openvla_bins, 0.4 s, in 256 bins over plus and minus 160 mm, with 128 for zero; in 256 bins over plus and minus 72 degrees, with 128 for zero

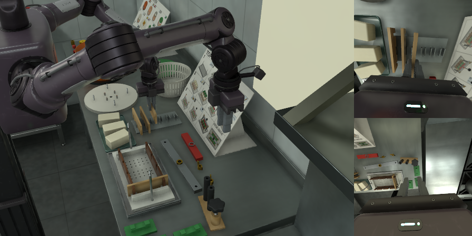R 127 18 1033, 2 81 58, 35 54 -77, 24. L -109 -47 1640, 3 82 58, 96 -19 23, 7. Base. Camera 1008, -2 -81 -58

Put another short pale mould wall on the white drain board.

128 128 128 128 128 128 55 125 135 64 129 153 145 0 128 128 128
